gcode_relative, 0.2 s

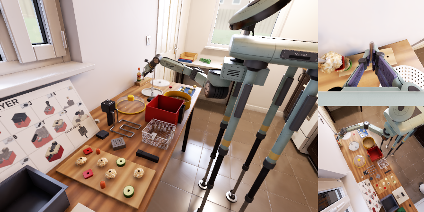R 902 -392 82, 65 -21 -73, -31 -95 0, 4. Base. Camera 248 925 546, 29 -83 -48, -93 -37 7

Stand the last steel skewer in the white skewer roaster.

G91 G1 X0.2 Y0.1 Z12.9 A0.0 B0.0 C0.0 S0.0
